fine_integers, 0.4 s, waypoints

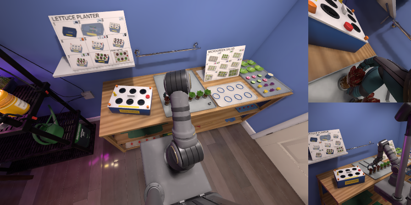R 493 -89 826, -1 0 -100, 92 39 -1, 51, tips 13 6 104, 20 70 105, 5 69 105. Base. Head -13 55. Camera 10 142 1516, 56 -13 -82, -23 -97 0
49345,-8923,82635,-17369,-26146,85,5078,1297,576,10423,2035,6962,10497,541,6866,10492,0,0,0,-2312,9560

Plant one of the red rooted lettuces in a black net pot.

49567,-8617,86977,-17369,-26147,85,3592,1386,1708,10439,2000,6422,10452,524,6308,10398,-9,23,-1,-2308,9558
